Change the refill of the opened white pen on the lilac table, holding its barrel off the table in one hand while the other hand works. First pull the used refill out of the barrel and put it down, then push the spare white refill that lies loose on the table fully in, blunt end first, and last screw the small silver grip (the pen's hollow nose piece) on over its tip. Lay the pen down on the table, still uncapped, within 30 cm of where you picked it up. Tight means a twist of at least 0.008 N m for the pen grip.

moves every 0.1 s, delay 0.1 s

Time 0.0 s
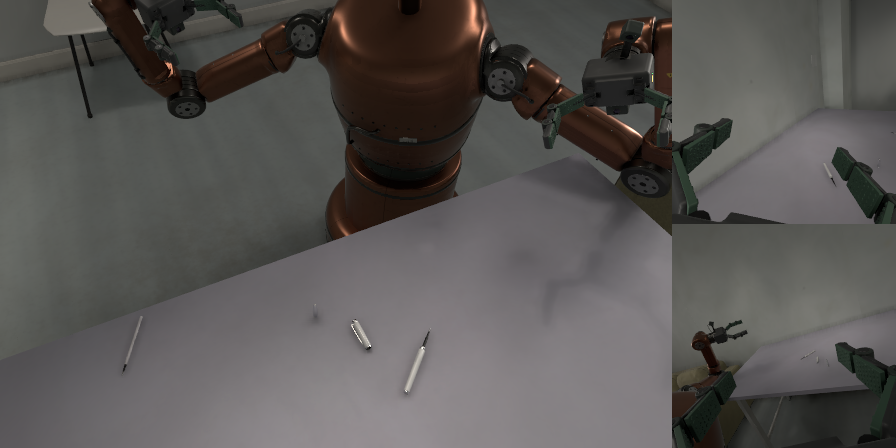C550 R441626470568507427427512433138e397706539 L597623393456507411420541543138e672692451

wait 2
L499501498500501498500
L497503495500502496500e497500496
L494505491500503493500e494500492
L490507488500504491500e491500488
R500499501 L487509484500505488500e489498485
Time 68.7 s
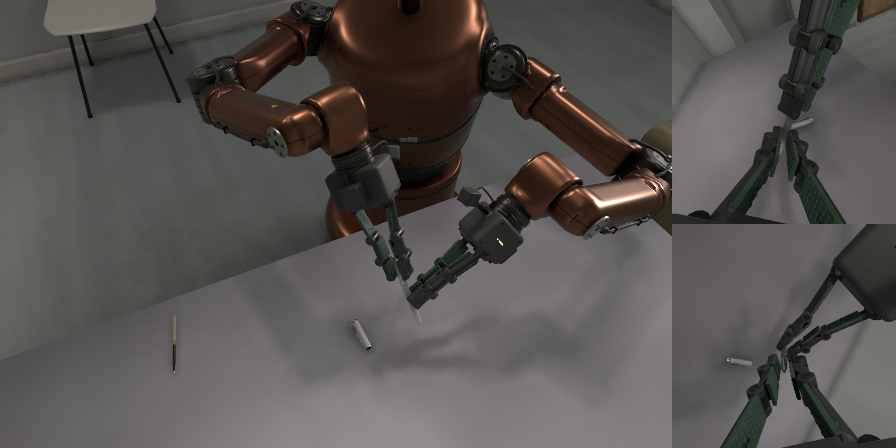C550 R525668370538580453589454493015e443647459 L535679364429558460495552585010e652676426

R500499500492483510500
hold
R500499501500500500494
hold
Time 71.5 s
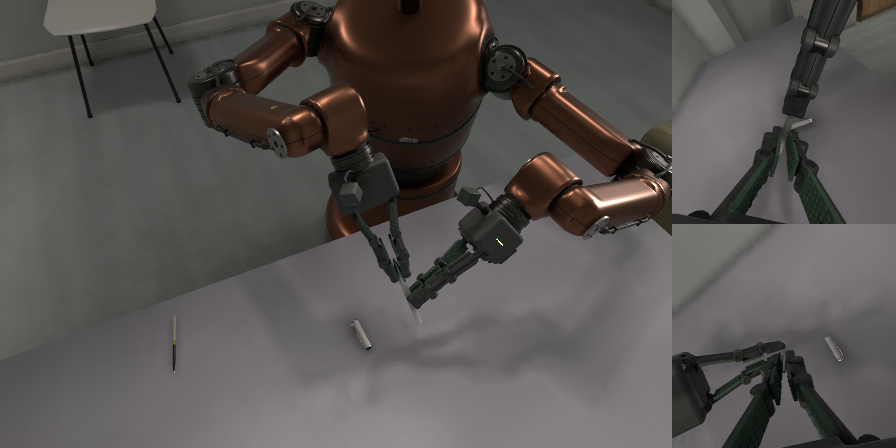C550 R525668370538580453408539493008e443649458 L535679364429558461496552585010e652676426

R500499501524551470500
R500499501524551470500
R500499500524551470500
R500500500524551470500
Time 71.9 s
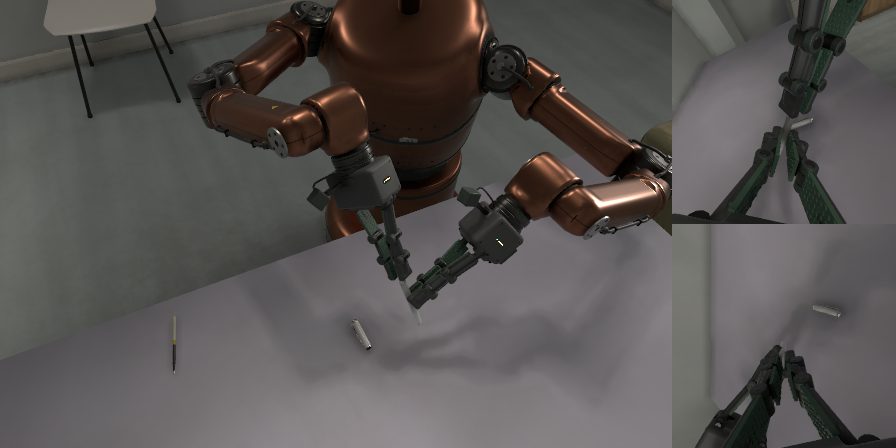C550 R525668370538580453444560557009e443649458 L535679364429558461495552585010e652676426

R500500500524551470500
R500500501524551470500
R500499501523548471500
R500500501516533480500
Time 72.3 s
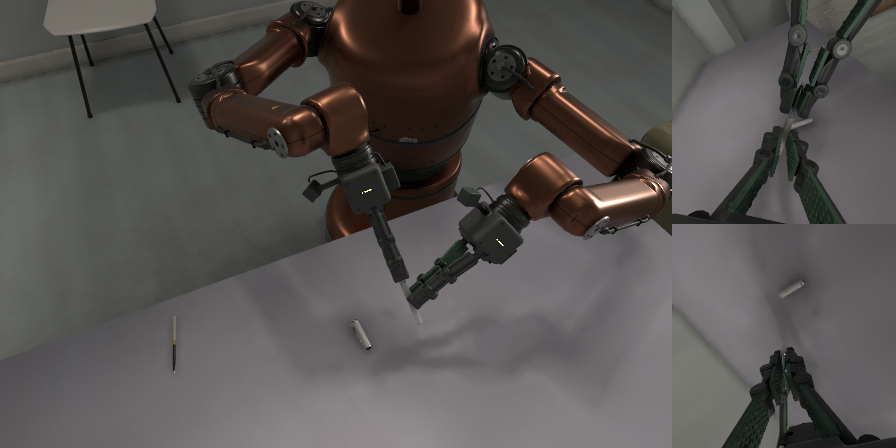C550 R525668370538580453513546588008e444649458 L535679364429558461495552585010e652676426

R500500501508517490500
hold
hold
hold
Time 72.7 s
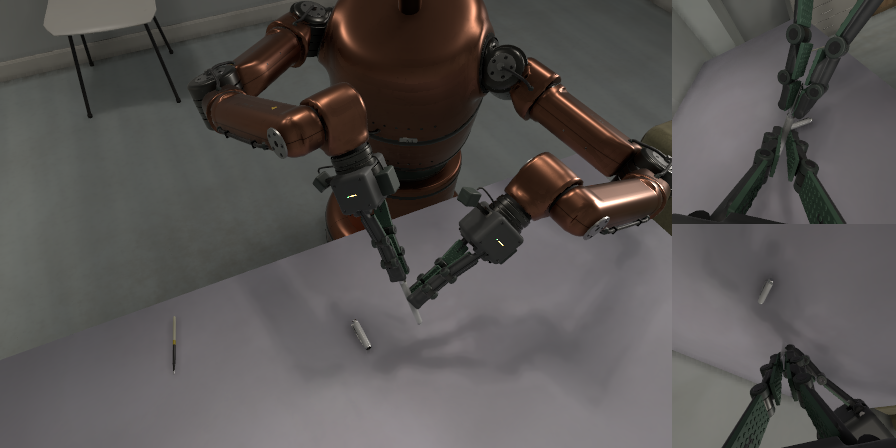C550 R525668370538580453537534586008e444649458 L535679364429558461496552585010e652676426

R500500500506512493500
R500500500511523486517e502504498
R501499501511522487500
hold
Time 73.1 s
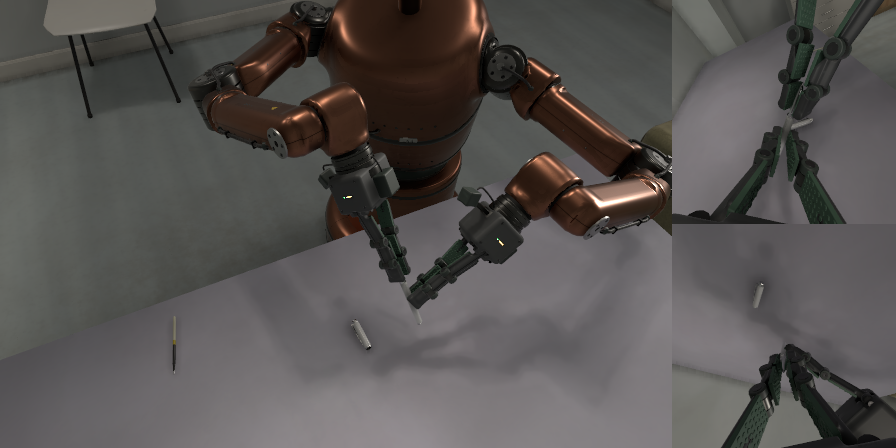C550 R525668370538580453557520580017e444650457 L535679364429558460495552585010e652676426

R500499501
hold
hold
R500498501
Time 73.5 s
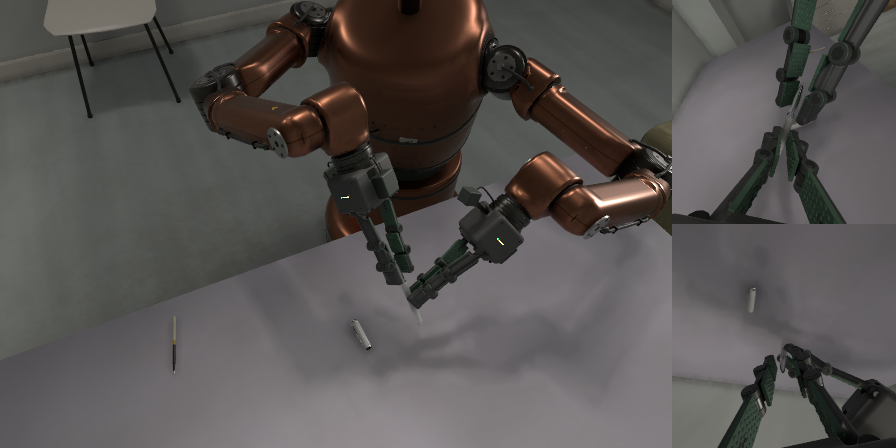C550 R525668370538580453559518579025e444650457 L535679364429558460495552585010e652676426

R498493503
R495487507
R490479512
R487474516
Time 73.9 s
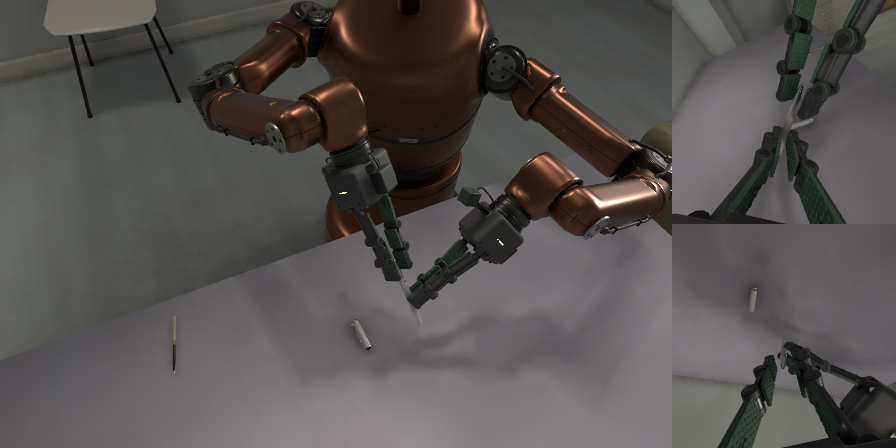C550 R523665372538580453559518579025e443649458 L535679364429558460495552585010e652676426

R489476514
R493484510
hold
hold
